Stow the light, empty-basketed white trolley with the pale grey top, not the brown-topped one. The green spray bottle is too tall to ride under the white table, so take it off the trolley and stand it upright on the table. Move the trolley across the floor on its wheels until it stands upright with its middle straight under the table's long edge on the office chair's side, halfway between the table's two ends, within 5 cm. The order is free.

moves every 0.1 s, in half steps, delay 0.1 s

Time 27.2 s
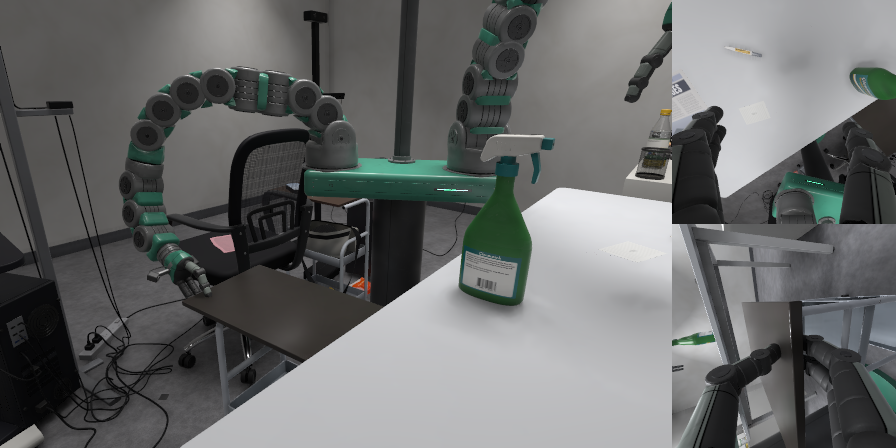C519 R422622470571541443468591526006t500490643i512513646m488513646e378531522 L635503419500600500401500490126t500575645i512426647m488426647e624416479

R527502482502494502500
R542502474500490500500
R549502467500490500500
R562502460500488502500
R571502454500488502500t500525486i500473485m500473485
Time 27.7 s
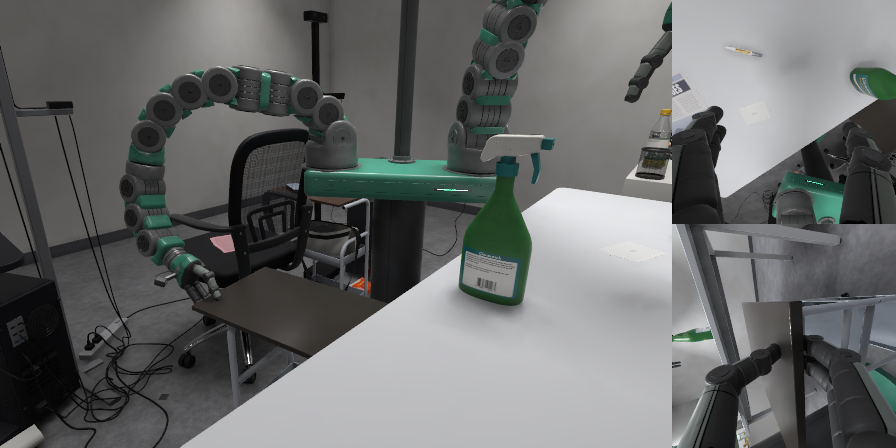C519 R432622463575542448466591524006t500490643i512513646m488513646e383531512 L635503419500600500401500490126t500575645i512426647m488426647e624416479

R579502453502486502500
R583502455502486502500
R588502462500486500500
R590502466500488500500
R591502473500488502500
